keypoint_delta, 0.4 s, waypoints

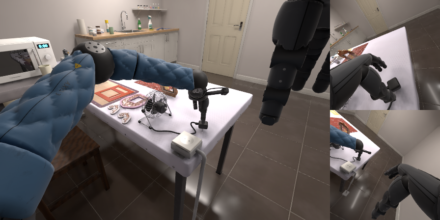R 141 81 178, 0 100 0, 65 0 76, 96, tips 17 -13 122, 29 106 124, 6 107 125, -18 107 121. L 162 370 585, 14 99 0, -19 3 -98, 76, tips 17 0 123, 28 -92 125, 6 -93 124, -13 -40 66. Camera 1213, 0 51 86, 100 0 0

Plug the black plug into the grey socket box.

R500500500500500500500500500 L502530498505499527494500474t500485500i499515500m500515500r500500500
